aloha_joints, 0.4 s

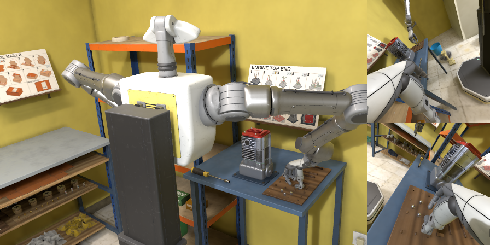R joints 62 71 -103 113 97 -13 -35, 500 -269 44, -2 4 -100, 30 95 3, 7, tips 17 34 123, 18 68 124, 7 47 80, -11 44 71. L joints 15 102 -65 141 81 -16 -36, 311 359 117, 0 0 -100, -30 95 0, 74, tips 9 10 133, 16 -112 134, 6 -47 81, -11 -43 72. Torso joints 875. Base. Camera -827 -788 817, 73 61 -31, 62 -78 -8
[0.268, 1.776, -1.137, 2.459, 1.418, -0.282, -0.635, 0.71, 0.009, 0.010, 0.133, 0.016, -0.112, 0.134, 0.006, -0.047, 0.081, -0.011, -0.043, 0.072, 1.090, 1.237, -1.805, 1.975, 1.688, -0.223, -0.608, 0.07, 0.017, 0.034, 0.123, 0.018, 0.068, 0.124, 0.007, 0.047, 0.080, -0.011, 0.044, 0.071, 0.875, 0.000, 0.000, 0.000]

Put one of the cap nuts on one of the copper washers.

[0.268, 1.777, -1.137, 2.459, 1.419, -0.282, -0.636, 0.71, 0.009, 0.010, 0.133, 0.017, -0.113, 0.134, 0.006, -0.047, 0.081, -0.011, -0.043, 0.072, 0.941, 1.251, -1.748, 2.000, 1.112, -0.182, -0.063, 0.07, 0.017, 0.034, 0.123, 0.018, 0.068, 0.124, 0.007, 0.047, 0.080, -0.011, 0.044, 0.071, 0.874, 0.000, 0.000, 0.000]
